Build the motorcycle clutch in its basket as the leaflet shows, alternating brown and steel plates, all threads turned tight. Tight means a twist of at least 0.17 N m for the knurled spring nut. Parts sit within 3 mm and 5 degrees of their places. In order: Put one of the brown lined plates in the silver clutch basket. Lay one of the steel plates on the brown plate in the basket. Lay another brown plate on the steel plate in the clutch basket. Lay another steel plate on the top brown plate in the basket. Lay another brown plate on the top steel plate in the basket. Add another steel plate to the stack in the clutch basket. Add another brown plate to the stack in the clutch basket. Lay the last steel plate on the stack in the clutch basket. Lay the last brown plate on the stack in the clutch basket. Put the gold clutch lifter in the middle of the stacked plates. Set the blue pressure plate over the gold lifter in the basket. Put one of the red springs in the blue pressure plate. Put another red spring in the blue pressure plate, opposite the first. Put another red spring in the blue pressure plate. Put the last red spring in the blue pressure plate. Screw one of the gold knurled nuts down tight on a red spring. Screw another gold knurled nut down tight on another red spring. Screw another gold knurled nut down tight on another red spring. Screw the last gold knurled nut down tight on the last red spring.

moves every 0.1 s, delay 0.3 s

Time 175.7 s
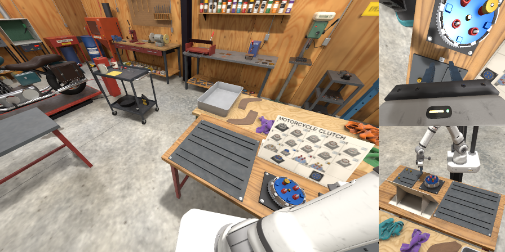C543 R650657285499600501502499600035e591531267

R531517461500463500500
R530516462500464499500
R527515466500467499500
R521512473500475500500
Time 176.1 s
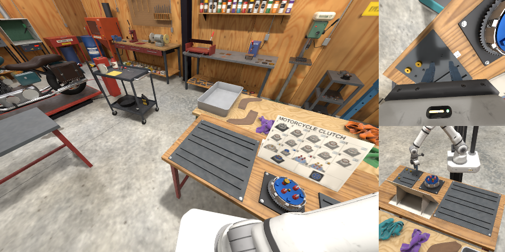C543 R664664269499600501450499587035e603538260

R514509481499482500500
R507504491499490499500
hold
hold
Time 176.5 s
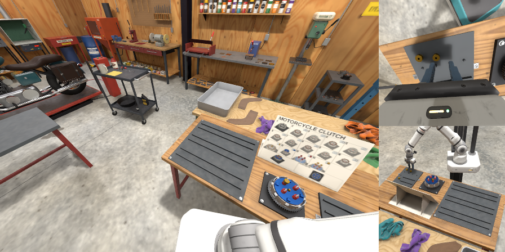C543 R674670255499600500418499557035e611545255

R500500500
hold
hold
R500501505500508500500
